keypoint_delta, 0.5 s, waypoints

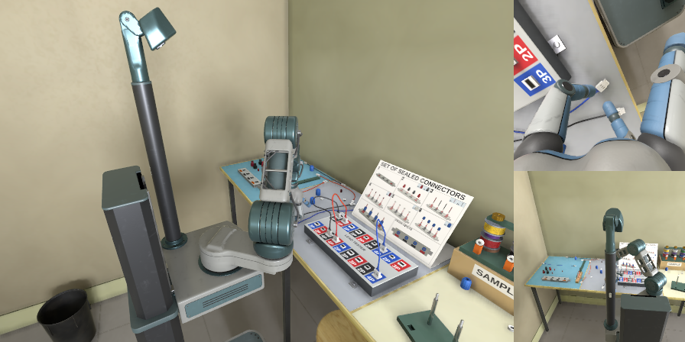R 109 678 1016, -1 100 0, -66 -1 75, 25, tips 0 -22 157, 124 0 138, 0 22 157, -124 0 138. Base. Camera 731, -2 40 92, 100 5 0

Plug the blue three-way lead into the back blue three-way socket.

R499538500500499503505500496t500501500i500500500m500500500r501500500 B500500500
